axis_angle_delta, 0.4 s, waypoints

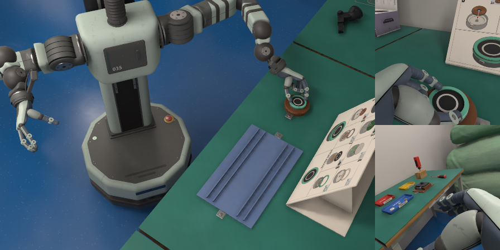R 433 -305 1000, 64 63 -44, 72 -69 5, 81, tips 13 -10 103, 18 89 104, 3 90 105, -11 90 102. L 406 538 819, 75 -12 -65, -16 -99 1, 26, tips 17 -14 104, 15 -69 106, 6 -37 54, -8 -35 49. Base. Camera 1316 -152 2089, -58 18 -80, 31 95 -1

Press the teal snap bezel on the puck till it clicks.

right position: 0.1 0.1 0.0; rotation: -0.79 0.62 0.01 0.2
left position: 0.0 0.0 -2.1; rotation: -0.35 0.93 -0.12 1.8; gripper: 1.2; thumb: -0.5 -0.7 -0.1; index: -0.2 0.7 -0.1; middle: 0.0 0.0 0.0; ring: 0.0 0.0 0.0
base: 0.0 0.0 0.0
